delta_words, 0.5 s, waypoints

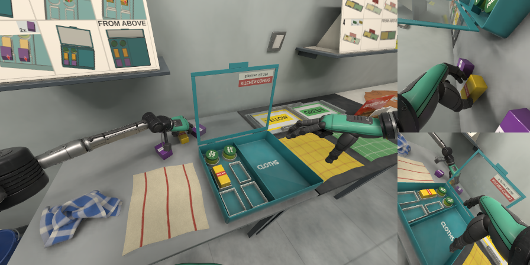R 328 289 270, -20 97 16, -74 -25 63, 96, tips 15 -12 123, 23 106 124, 6 106 125, -10 40 66, -21 39 60. L -85 449 512, -10 86 51, -92 12 -38, 48, tips 15 -16 125, 24 -78 125, 6 -78 126, -10 -40 66, -22 -39 59. Base. Head 0 33. Camera 490, 0 66 76, 100 0 0

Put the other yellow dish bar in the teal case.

R up 1 tipaway 0t500500500i500500500r500500500l500500500 L down 12 near 1 tipaway 0 open 1t500500500i500500500m500500500r500499499l500500500 B500500500
